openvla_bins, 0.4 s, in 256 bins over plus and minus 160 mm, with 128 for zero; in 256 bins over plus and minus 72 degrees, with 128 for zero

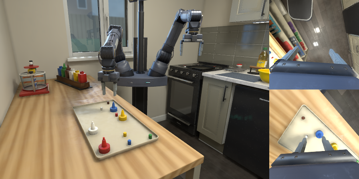R -141 21 924, -1 95 30, 97 8 -24, 54. L 362 -231 1059, 0 96 30, 100 0 0, 110. Base. Camera 395, 0 -96 -29

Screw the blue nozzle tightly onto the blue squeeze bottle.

143 142 120 128 115 124 125 128 128 128 128 128 128 255 128 128 128
